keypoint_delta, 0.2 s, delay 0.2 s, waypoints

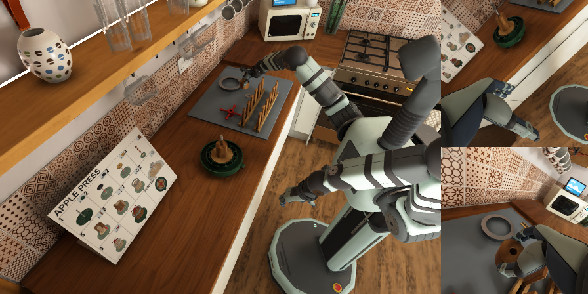R 128 803 1199, -39 92 4, 10 0 99, 44, tips 13 10 105, 20 65 105, 5 68 105, -9 36 47. L 269 781 428, 40 92 -2, 84 -37 -40, 81, tips 13 10 103, 18 -89 104, 3 -89 105, -11 -90 102. Base. Camera 941, -1 75 66, 100 1 0

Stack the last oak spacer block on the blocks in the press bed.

R449480425519500486485500454t501517497i499491499m500491498r500500500 L501500500500500501499499500 B500500500
